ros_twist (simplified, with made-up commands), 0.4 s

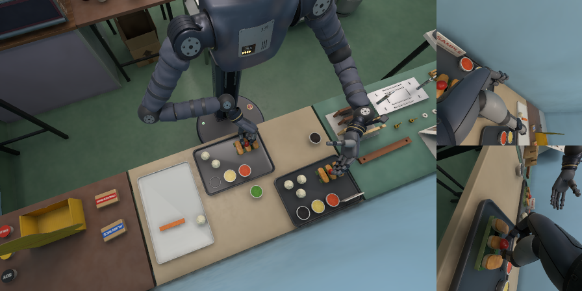R 351 -85 55, 59 -25 -76, 39 92 0, 8, tips 14 29 124, 15 61 126, 7 44 68, -10 41 60, -21 40 54. L 570 152 222, 4 -99 9, -93 0 36, 96, tips 15 12 123, 21 -106 124, 4 -106 125, -13 -107 122, -28 -104 102. Base. Camera 620 -319 1041, -29 10 -95, 36 93 -1

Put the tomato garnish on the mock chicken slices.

right_twist: {linear: {x: 0.001, y: 0.000, z: -0.009}, angular: {x: 0.00, y: 0.00, z: 0.00}}
right_gripper: {position: 0.000}
right_thumb: {thumb_x: 0.000, thumb_y: 0.000, thumb_z: 0.000}
right_index: {index_x: 0.000, index_y: 0.000, index_z: 0.000}
right_middle: {middle_x: 0.000, middle_y: 0.000, middle_z: 0.000}
right_ring: {ring_x: 0.000, ring_y: 0.000, ring_z: 0.000}
right_little: {little_x: 0.000, little_y: 0.000, little_z: 0.000}
left_twist: {linear: {x: 0.000, y: 0.000, z: 0.000}, angular: {x: 0.00, y: 0.00, z: 0.00}}
left_gripper: {position: 0.096}
left_thumb: {thumb_x: 0.000, thumb_y: 0.000, thumb_z: 0.000}
left_index: {index_x: 0.000, index_y: 0.000, index_z: 0.000}
left_middle: {middle_x: 0.000, middle_y: 0.000, middle_z: 0.000}
left_ring: {ring_x: 0.000, ring_y: 0.000, ring_z: 0.000}
left_little: {little_x: 0.000, little_y: 0.000, little_z: 0.000}
cmd_vel: {linear: {x: 0.000, y: 0.000}, angular: {z: 0.000}}
